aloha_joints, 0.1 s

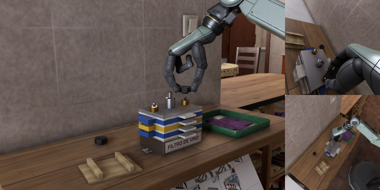R joints -32 10 110 17 -86 -25, 483 341 156, 0 0 -100, 49 87 0, 26, tips 20 34 148, 31 80 150, 8 79 149, -14 52 67. Torso joints 749. Camera -241 657 286, 95 -25 -19, -26 -96 -3
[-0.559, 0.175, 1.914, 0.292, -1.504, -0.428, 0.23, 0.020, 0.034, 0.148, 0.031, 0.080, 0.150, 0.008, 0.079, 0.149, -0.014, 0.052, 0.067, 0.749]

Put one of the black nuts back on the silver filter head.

[-0.557, 0.168, 1.895, 0.294, -1.480, -0.438, 0.09, 0.021, 0.052, 0.143, 0.029, 0.069, 0.147, 0.008, 0.071, 0.146, -0.014, 0.052, 0.067, 0.749]
